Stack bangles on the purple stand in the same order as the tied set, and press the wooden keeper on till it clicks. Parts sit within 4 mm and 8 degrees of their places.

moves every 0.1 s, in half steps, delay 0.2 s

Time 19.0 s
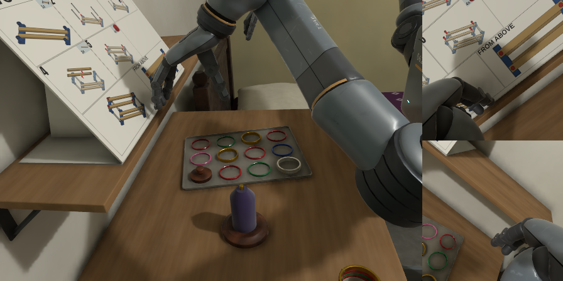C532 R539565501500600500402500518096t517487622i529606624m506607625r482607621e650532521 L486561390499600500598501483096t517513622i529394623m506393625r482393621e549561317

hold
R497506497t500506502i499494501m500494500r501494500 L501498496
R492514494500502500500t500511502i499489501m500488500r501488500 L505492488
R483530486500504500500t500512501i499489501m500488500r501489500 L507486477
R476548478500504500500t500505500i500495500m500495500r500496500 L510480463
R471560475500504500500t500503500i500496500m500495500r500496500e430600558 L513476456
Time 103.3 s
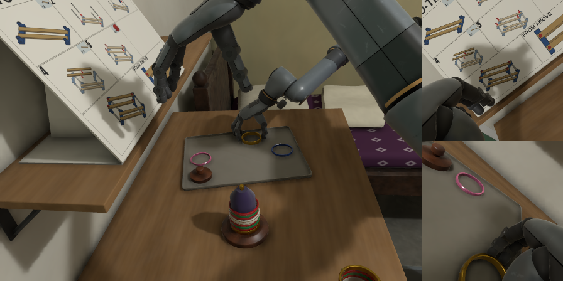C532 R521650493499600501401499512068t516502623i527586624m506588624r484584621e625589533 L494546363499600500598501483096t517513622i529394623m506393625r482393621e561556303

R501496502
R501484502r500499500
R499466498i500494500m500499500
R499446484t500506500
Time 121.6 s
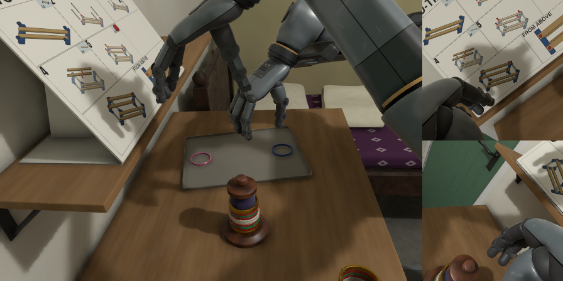C532 R519587398500600500407500463062t517508624i527586625m506586624r484586621e563578487 L493546364499600500598501483096t517513622i529394623m506393625r482393621e561556303

hold
hold
hold
hold
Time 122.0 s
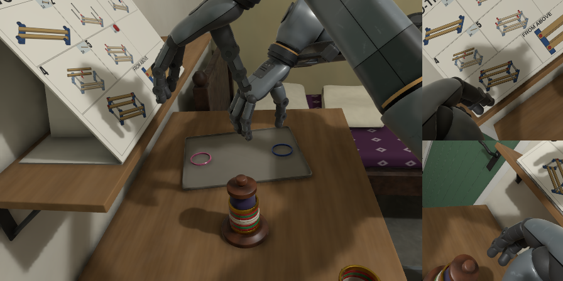C532 R519587398500600500407500463062t517508624i527586625m506586624r484586621e563578487 L493546364499600500598501483096t517513622i529394623m506393625r482393621e561556303

hold
hold
hold
hold
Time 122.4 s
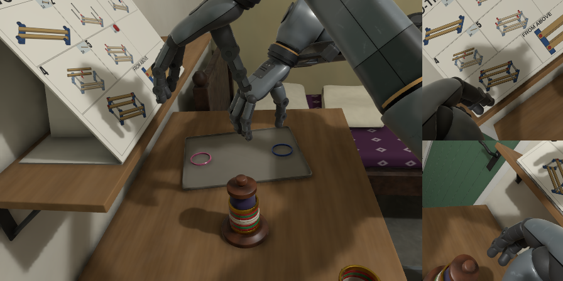C532 R519587398500600500407500463062t517508624i527586625m506586624r484586621e563578487 L493546364499600500598501483096t517513622i529394623m506393625r482393621e561556303

done
